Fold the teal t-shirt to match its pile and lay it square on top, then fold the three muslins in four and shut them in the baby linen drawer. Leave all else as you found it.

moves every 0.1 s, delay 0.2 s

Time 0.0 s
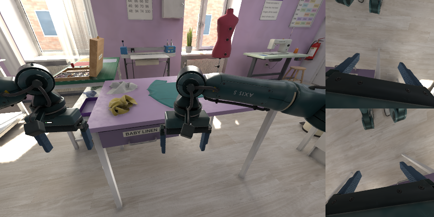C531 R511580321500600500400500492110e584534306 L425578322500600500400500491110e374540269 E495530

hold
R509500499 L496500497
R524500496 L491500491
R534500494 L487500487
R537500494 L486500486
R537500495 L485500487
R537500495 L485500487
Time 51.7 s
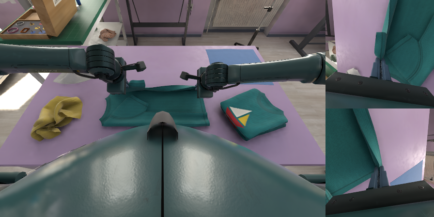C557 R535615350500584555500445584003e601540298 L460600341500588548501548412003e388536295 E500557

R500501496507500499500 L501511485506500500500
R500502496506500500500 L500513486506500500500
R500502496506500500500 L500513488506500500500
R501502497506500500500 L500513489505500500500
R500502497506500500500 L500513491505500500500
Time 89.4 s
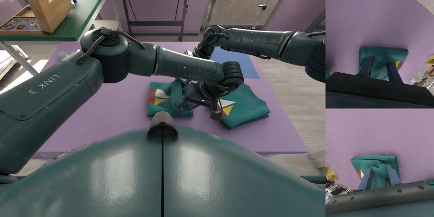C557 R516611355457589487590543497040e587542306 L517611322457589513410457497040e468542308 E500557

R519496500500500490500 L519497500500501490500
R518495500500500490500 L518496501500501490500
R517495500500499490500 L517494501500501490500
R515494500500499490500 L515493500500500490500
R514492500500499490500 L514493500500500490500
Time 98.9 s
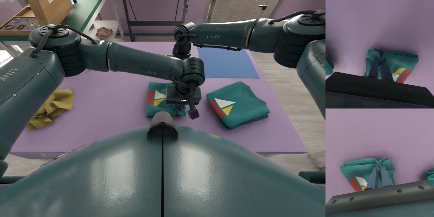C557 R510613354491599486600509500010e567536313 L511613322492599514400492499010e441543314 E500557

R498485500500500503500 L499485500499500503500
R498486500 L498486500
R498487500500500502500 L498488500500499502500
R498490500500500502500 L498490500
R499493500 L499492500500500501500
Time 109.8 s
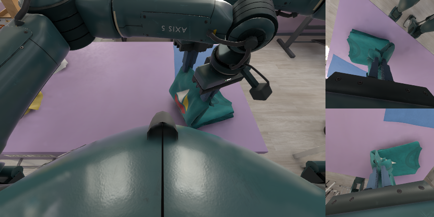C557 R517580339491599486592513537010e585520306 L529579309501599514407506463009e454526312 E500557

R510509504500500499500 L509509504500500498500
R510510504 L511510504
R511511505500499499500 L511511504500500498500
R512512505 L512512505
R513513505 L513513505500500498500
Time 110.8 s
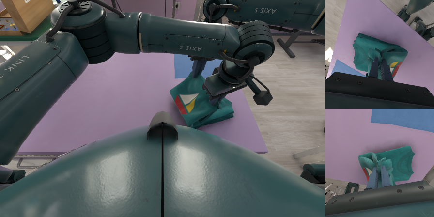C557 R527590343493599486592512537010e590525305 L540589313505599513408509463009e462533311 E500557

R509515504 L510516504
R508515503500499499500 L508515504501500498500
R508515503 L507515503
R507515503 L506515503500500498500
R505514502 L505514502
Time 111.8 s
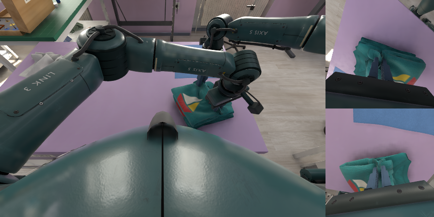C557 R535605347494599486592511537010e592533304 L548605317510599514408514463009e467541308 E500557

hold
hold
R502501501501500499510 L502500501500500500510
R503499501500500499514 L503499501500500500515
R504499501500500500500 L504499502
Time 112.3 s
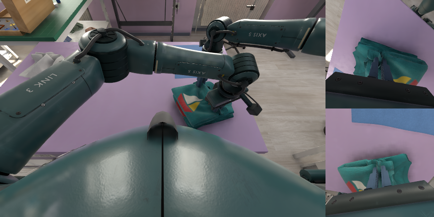C557 R536607347494599486592511537012e592534305 L548607317510598514408515464009e468542308 E500557

R504499502500500500508 L504499502500500500508
R504500502 L504500502
R504500502500500500508 L505500502500500500508
R505500502 L505501502
R505500502500500500508 L505501502500500500508
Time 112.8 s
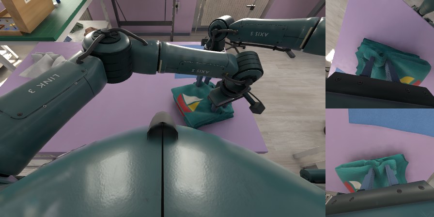C557 R538607348495599486592510537036e592533304 L550606318510599514408514464036e469542307 E500557

R504500502 L504501502
R504500502500500500508 L504500501500500499508
R504500502e501497499 L504500501
R504500501500500500504e501495499 L505501502500500500504
R504500501e502499499 L504501502
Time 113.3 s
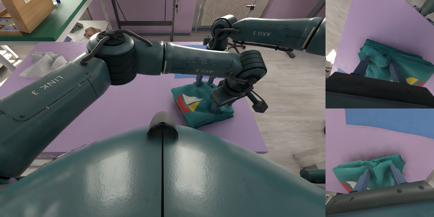C557 R540607349495599486592510537056e593533304 L553606319510598514408515464056e472542306 E500557

R503500501e501500499 L503500501e502506498
R502496501 L501496500
R500492501 L500492500
R500486501 L499486500
R500482501 L498483499
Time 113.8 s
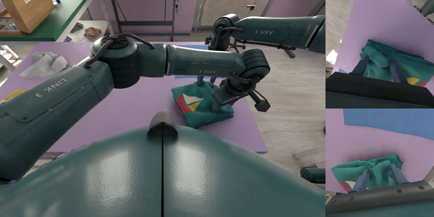C557 R541606349495599486592510537060e593532303 L554605319510599514408514464060e473543305 E500557

R500479502 L496480498
R500478503 L494477498
R500478504 L493477497
R500478503 L492478496
R500481503 L493481496
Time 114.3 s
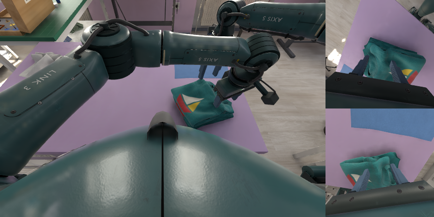C557 R541596350495599486592510537060e594528303 L552595318510598514408515464060e471539307 E500557

R500484503 L494484497
R500491502 L497491498
hold
R500500500 L500500500
hold
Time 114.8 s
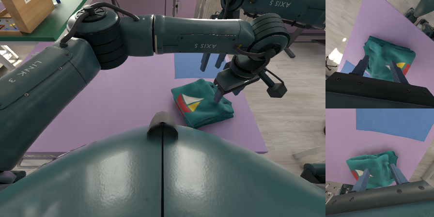C557 R541588352495599486592510537060e593525303 L549588317510599514408515464060e468534309 E500557

R500501500500500500460 L500500500500500499460
R500502500500500500460 L502502501500500499460
R501504499500500500460 L504504501500500498460
R502506498500500499460 L506506501501500497460
R502507498500500499468 L507507502501500496468
R502508499500500499500 L507509503501500496500
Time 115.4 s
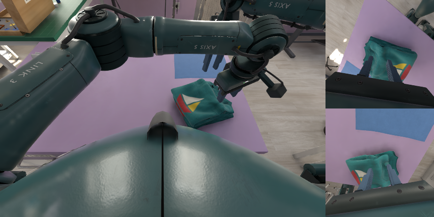C557 R542589351495599486592510537035e593525303 L550589317512598514408517464034e468534309 E500557

R502510499500500499500 L507510503502500495500
R502512498500500499500 L507512502502500495500
R501513498500500499500 L507512502502500494500
R502514498500500499500 L506514501501500494500
R501515499500500499500 L505514501501501495500
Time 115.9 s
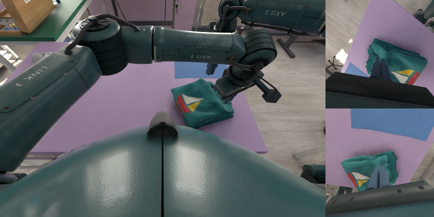C557 R543594350497599486593508537005e594527303 L554594318520597517410525464003e467538309 E500557

R501515499500500499500 L503514501502501495500
R501514499500500499500 L502515501502500495500
R501513500 L502514501501500495500
R500513500501500499500 L502513501501500496500
R500512500 L501512501501500497500
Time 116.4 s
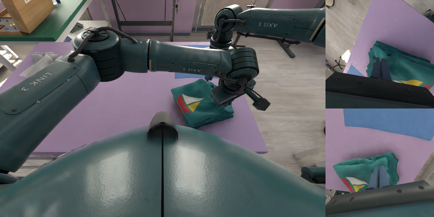C557 R543602350499599486593507537005e593530303 L556601319529594519413534466003e464543309 E500557

R500510500500500499500 L500510500501500497500
R500505500
L500502500
R500500500
hold
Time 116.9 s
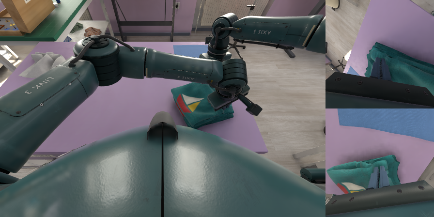C557 R543606350500599486593505537005e592532304 L556606319534592520414539466003e462546309 E500557

hold
R500501500
L500501500
R500502500
hold
R500502500 L500501500
R500502500
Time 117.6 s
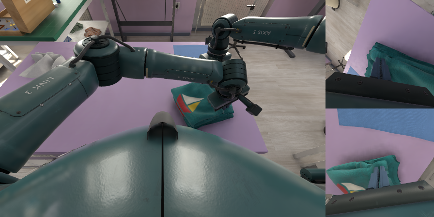C557 R543607350500599486593505537005e592533304 L556606319534592520414539466003e462546309 E500557

R500502500 L500502500
hold
R500502500
hold
R500502500
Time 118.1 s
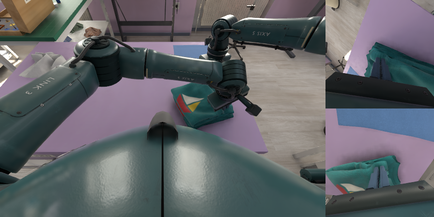C557 R543607350500599486593505537005e592533304 L556606319534592520414539466003e462547309 E500557

hold
R500501500500500500497 L500501500
hold
hold
R500500500500500500507
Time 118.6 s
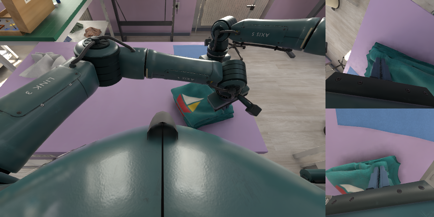C557 R543608350500599486593505537001e592533304 L556606319534592520414539466003e462547309 E500557

hold
hold
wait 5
R500502500 L500502500
R500505500
R500507500 L500503500
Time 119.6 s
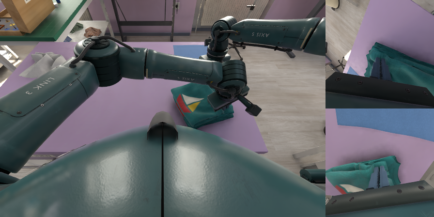C557 R543608350500599486593505537004e592533304 L556606319534592520414539466003e462547309 E500557

R500507500
R501505501 L501502500
R503504501 L503503501
R505503502 L504503502
R506503502 L505502502
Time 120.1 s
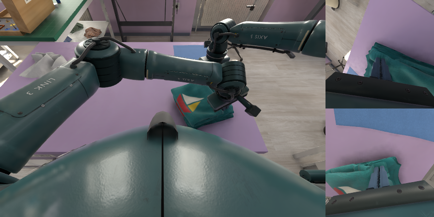C557 R543610350500599487593505537004e592534304 L557607319534592520414539466003e463547309 E500557

R506503502 L505502502
R506502501 L505503503
R506503502 L505502503
R506503502 L506502503
R506502502 L505503503
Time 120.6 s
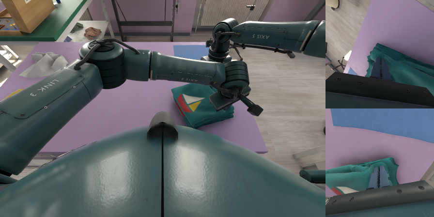C557 R546610351499599487593506537004e593534304 L559608320534592520414539466003e465547309 E500557

R507503502 L505503503
R507503502 L505502502
R506502501 L505502502
R506503501 L505502503
R506503502 L505502503
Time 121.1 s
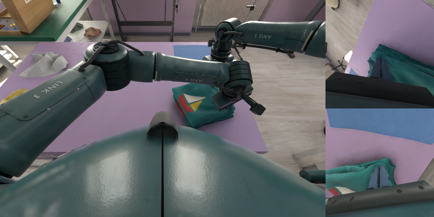C557 R548610352499599487593506537004e594535303 L561608321534592520414539466003e467548308 E500557

R507503502 L506502503
R507503502 L506503503
hold
hold
R503503500
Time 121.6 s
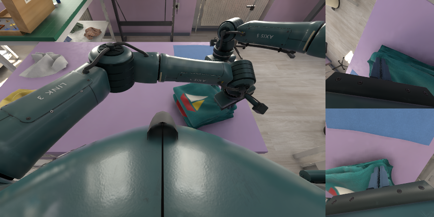C557 R550610353499599487593506537004e594535303 L563609322534592520414539466003e470548307 E500557

hold
hold
R502499500500500499538 L501496501499499500539
R502496500500499499500 L500489501499498501500
R502492500 L498484501498497502500
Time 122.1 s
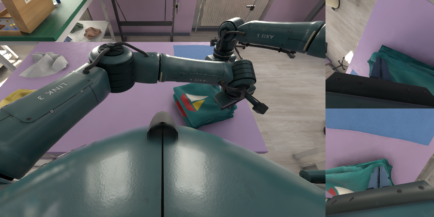C557 R550610353499599487593506537004e594535303 L563608322534592520414539466004e470548306 E500557

R500489500501499500500 L496481500498497503500
R499487501502499500500 L493479501498497503500
R499487501502498500500 L490479501498496503500
R500487502 L485480501497496503500
R500486502501498500500 L481481501497496503500
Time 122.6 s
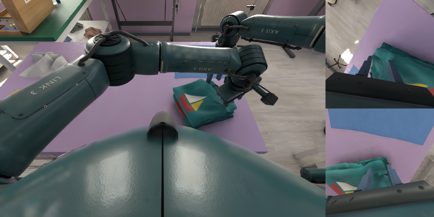C557 R550605353500599488592504539042e595533302 L561600322529594519415534460042e470543307 E500557

R499485503502498500500 L476481501496495503500
R499485503 L472482501496495504500
R499485504502499500500 L467484502496495504500
R500485505502498500500 L462486502496495504500
R499485505 L457488503496495504500
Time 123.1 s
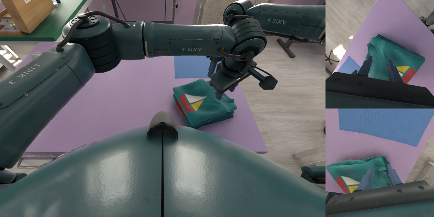C557 R550598354501600491591503542042e596529302 L549590322522596515417526451042e463537310 E500557

R499486506501498500500 L454490504497495505500
R499486507502498500500 L449492504496494505500
R499487507502498500500 L447494504496495504500
R498487507502498500500 L445496504496495504500
R498488507502498500500 L444497505496495504500
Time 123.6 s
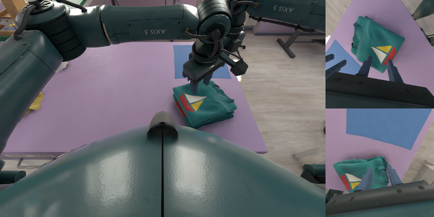C557 R550590357501600494589502545042e595526302 L525584324513599510420517442042e445533314 E500557

R499489508502498500500 L443499505496495504500
R499490508 L444501505497495504500
R499490508501499500500 L445502506497496504500
R499491507501498500500 L447502506497496504500
R499493507502498500500 L451503505497496504500
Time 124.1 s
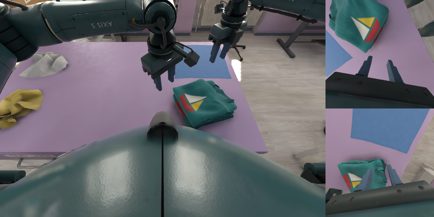C557 R549584362501600497588501548042e593524302 L496583327506600505425508434042e420533312 E500557

R499493507 L454503505497497503500
R499494507501499500500 L459503505497497502500
R499495506 L464503504498498502500
L479502502499499502500
R500499501 L492501501
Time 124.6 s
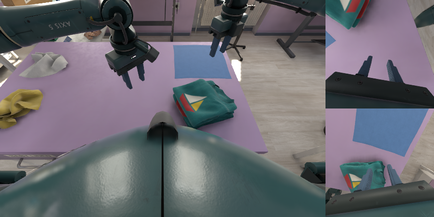C557 R549581365501600499587500550042e591522304 L472585330502600500429501430042e401533304 E500557

L500500501
hold
hold
hold
B504500500
B514500500
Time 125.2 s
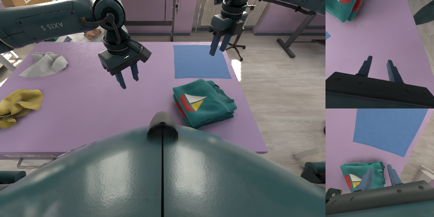C557 R548580366501600499587500550042e590522304 L468585331500600500429500429042e398534302 E500557

B524500500
R500502502500500500500 B526500500
B516500500
hold
hold
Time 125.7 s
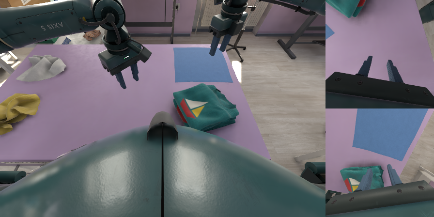C558 R548580365501600499587500550042e591522303 L468585330500600500429500429042e398534302 E500557

hold
hold
hold
hold
R509500502500497500494 L508501512500498499493
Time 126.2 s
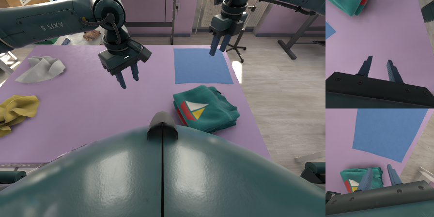C557 R548580366501600500587499550042e591522304 L468585331500600500429500429042e398534302 E500557

R518501504500493500500 L516502524499495498500
R525502505500491500500 L523503531499493497500
R527503505500490500500 L525504534499492497500
R527505505500488500500 L527506535499492496500
R527508505500487500500 L530508535498491496500
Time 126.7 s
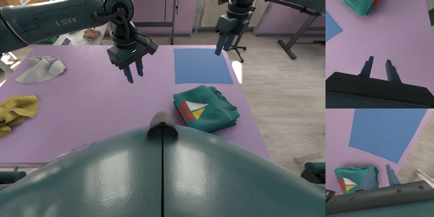C557 R555580367501600500582499557036e593523302 L474586339503600499434501425035e404534306 E500557

R526512505500486500500 L533510534498489495500
R526515505500485500500 L534512533499489495500
R523517504500484500500 L534514530499488495500
R520519504500484500500 L533516527499488495500
R518523503500484500500 L533518523499487495500
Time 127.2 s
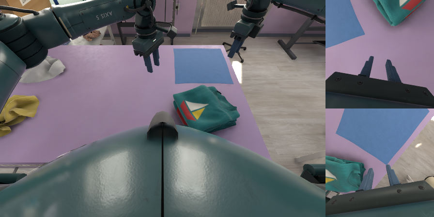C557 R568585370500600500566500575036e597526300 L490590356511599496448502415035e423538313 E500557

R515525503500484500500 L531520520499487495500
R513526502500483499500 L529521516499488494500
R510527502500483499500 L526522513499488494500
R507527501500484500500 L523523510498488495500
R505527501500485500500 L520522508498488495500
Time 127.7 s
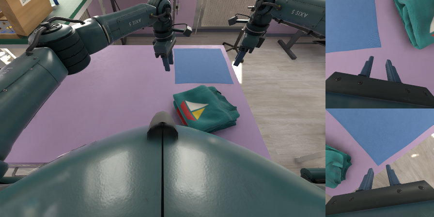C557 R577597371500600500542500591036e598532300 L506599368520598496468503405035e444543313 E500557

R504526500500486500500 L516521505499489495500
R502524500500486500500 L513520503499489496500
R501521500500488500500 L509519502499491496500
R501519500500489500500 L508517501499492496500
R501516500500490500500 L504515501499493497500
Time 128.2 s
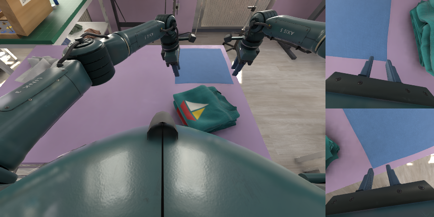C557 R580610371500600500518500598036e597539301 L515610371529596498487502401035e456549311 E500557

R500514500500492500500 L503513500499494498500
R500508500501496500500 L502508500
L500503500500498499500
R500500499500500500500
L499500500500500500500
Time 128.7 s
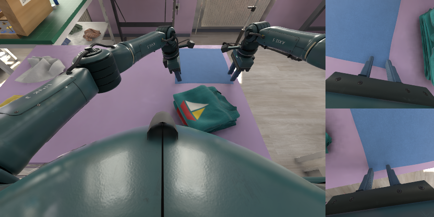C557 R580619372500600500500500600036e596543301 L518618371534594500500500400035e459553309 E500557

L501500500
hold
hold
hold
R500501500 L500501500
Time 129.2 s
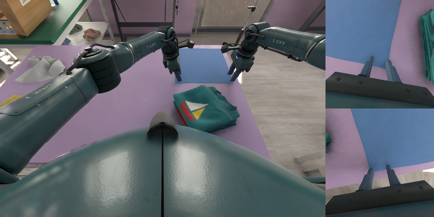C557 R580619371500600500500500600036e596543301 L518618371534594500500500400035e458553309 E500557

R500503499 L501503500
R500504499 L501504500
R500504500 L501504500
R500503500 L501504500
R500503500 L502504500
R501503500 L502503500
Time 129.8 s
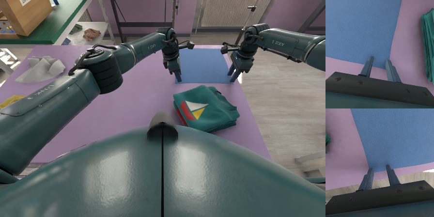C557 R580620371500600500500500600036e596543301 L518619371534594500500500400035e460553309 E500557

R500504500 L501503500
R499504500 L501504500
R500504500 L501504500
R501504501 L501505500
L501504500
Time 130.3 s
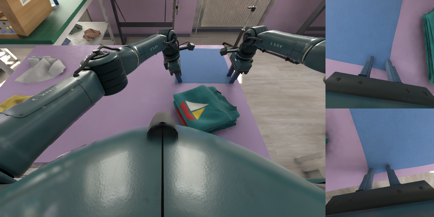C557 R580622371500600500500500600036e596544301 L519620371534594500500500400035e463553308 E500557

R500504500
R500504500500500500494 L500504500500500500495
hold
hold
R501504501 L500504501
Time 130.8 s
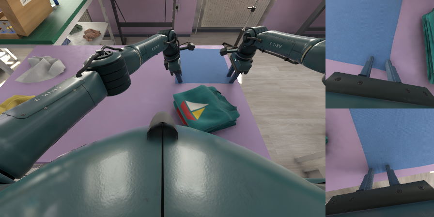C557 R580622371500600500500500600034e595545302 L519620372534594500500500400035e465553308 E500557

R501504501500500500495 L500504501500500500495
hold
R500504501 L500504501
hold
R500504501500500500495 L500505501500500501495
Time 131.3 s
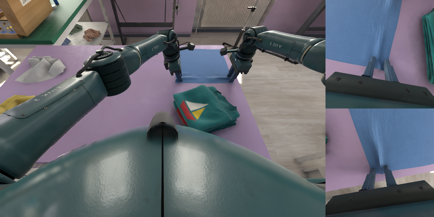C557 R580622372500600500500500600025e595545302 L519620372535594500500500400025e465553307 E500557

hold
L499504501
R500505501
R500505501500500500495 L499504501500500500494
hold
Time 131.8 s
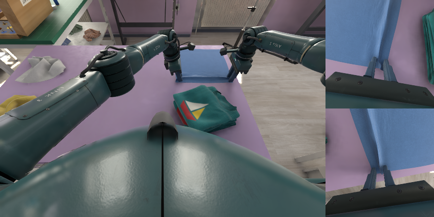C557 R580622372500600500500500600020e595545302 L519620372534594500500500400021e468552307 E500557

R500504500
L499505500
R500504501500500500492 L499505500500500501492
R500504501500500500492 L499505500500500501492
R500504501
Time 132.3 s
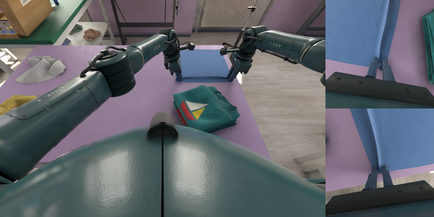C557 R580622372500600500500500600015e595545302 L519620372535594500500500400015e468552307 E500557

R500505501500499500495 L499505500500500500495
hold
L499505500
hold
hold
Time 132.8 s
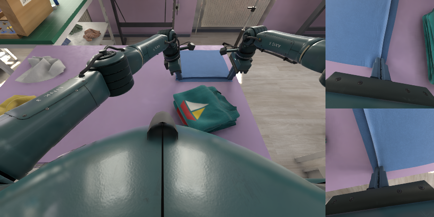C557 R580622373500600501500499600002e594545302 L520620372535594500500501400001e467552307 E500557

hold
R500497499 L500498502500499501500
R500488499501500500500 L500491502501499501500
R500480500502500500500 L500482502502500501500
R499476499503501500500 L499477500503500500500
R499475500503500500500 L500475500503499500500
R500475500503500500500 L499475500502499501500
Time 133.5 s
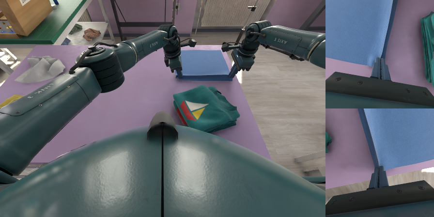C557 R580616372500600502499498600002e597542300 L520615372533594502500502400001e461552309 E500557

R499474500502500500500 L499473500502500501500
R499473500503500500500 L499473500503500501500
R499472501503500500500 L499472500504499501500
R499471501504500500500 L499472500504499501500
R498472500504500500500 L498472500503500501500
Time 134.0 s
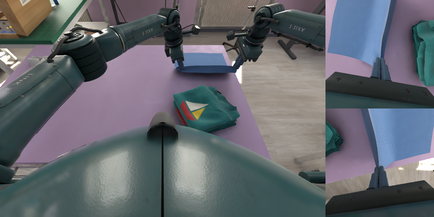C557 R579604372500600507500493600002e602536297 L519603372532594507501507400001e451546312 E500557

R497472500504500500500 L497472501503500501500
R496472501504500500500 L497471501504499501500
R496472501504500500500 L496472501504499501500
R495473500504500500500 L495473500504499501500
R494473500504500500500 L494474500504499501500
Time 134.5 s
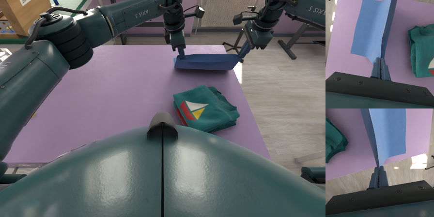C557 R578588372500599515500485599002e605530294 L518587373530594515503515401001e446538314 E500557

R492475501504500500500 L492474501505499501500
R491476501504500500500 L491476501505499501500
R490478501505500500500 L490478501504499501500
R489479500505500500500e500490499 L489479500504499501500
R488480500505500500500e500489498 L488480500504499501500
